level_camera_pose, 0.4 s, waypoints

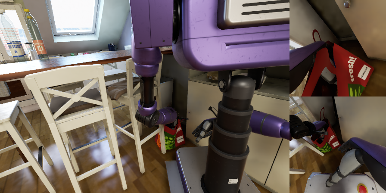R 379 783 917, -69 71 -14, 22 40 89, 168, tips 26 -19 216, 37 182 218, 7 183 219, -22 184 213, -49 181 180. L 228 911 1237, -5 99 11, -7 10 -99, 135, tips 26 -1 218, 37 -162 219, 7 -162 219, -22 -163 213, -49 -166 188. Camera 1105, -3 38 92, 100 8 0
R595696479431571486522540589168t500500500i500500500m500500500r500500500l500500500 L557728559495599511493510401135t500500500i500500500m500500500r500500500l500500500

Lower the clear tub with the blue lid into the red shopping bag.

L557694559495599510493510401135
